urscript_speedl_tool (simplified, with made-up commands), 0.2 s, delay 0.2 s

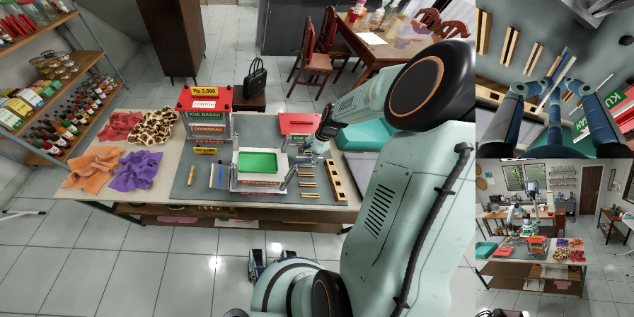R 324 612 408, -1 100 1, 4 -1 100, 6, tips 0 -12 147, 9 5 147, -8 5 147. Base. Camera 1507, 0 84 55, 100 0 0

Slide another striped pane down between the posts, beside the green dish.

speedl(in_tool([0.000, 0.000, 0.000, 0.00, 0.00, 0.00]), a=5)
rq_move(250)
set_thumb([0.000, 0.080, -0.045])
set_index([-0.097, -0.050, -0.070])
set_middle([0.089, -0.050, -0.072])
set_base([0.000, 0.000, 0.00])
